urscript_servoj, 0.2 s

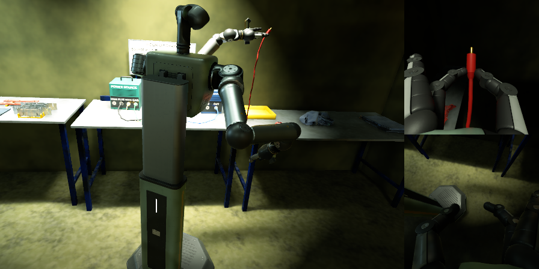R joints -67 19 64 124 -80 13 99, 140 -407 1016, 45 49 -75, 74 -67 1, 43, tips 0 -31 144, 23 101 131, 0 30 146, -23 100 131. L joints 72 -13 -25 76 -37 -33 135, 685 -254 1598, 57 -82 8, -82 -57 -7, 10, tips 0 13 144, 23 -88 140, 0 -14 146, -23 -86 142. Torso joints 906. Base. Camera -1075 -566 1669, 85 33 -41, 39 -92 7
servoj([-1.1748, 0.3332, 1.1144, 2.1694, -1.4047, 0.2312, 1.7241]) # right
rq_move(168) # right
set_thumb([0.000, -0.031, 0.144]) # right
set_index([0.023, 0.101, 0.131]) # right
set_middle([0.000, 0.030, 0.146]) # right
set_ring([-0.023, 0.100, 0.131]) # right
servoj([1.2536, -0.2275, -0.4432, 1.3231, -0.6467, -0.5674, 2.3476]) # left
rq_move(235) # left
set_thumb([0.000, 0.013, 0.144]) # left
set_index([0.023, -0.088, 0.140]) # left
set_middle([0.000, -0.014, 0.146]) # left
set_ring([-0.023, -0.086, 0.142]) # left
set_torso([0.906])
set_base([0.000, 0.000, 0.0000])

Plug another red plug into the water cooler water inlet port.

set_index([0.023, 0.103, 0.128]) # right
set_ring([-0.023, 0.103, 0.128]) # right
servoj([1.2548, -0.2272, -0.4418, 1.3230, -0.6492, -0.5683, 2.3493]) # left
rq_move(255) # left
set_thumb([0.000, -0.011, 0.131]) # left
set_index([0.023, -0.088, 0.141]) # left
set_middle([0.000, 0.026, 0.120]) # left
set_ring([-0.023, -0.088, 0.140]) # left
set_base([0.000, 0.000, -0.0002])
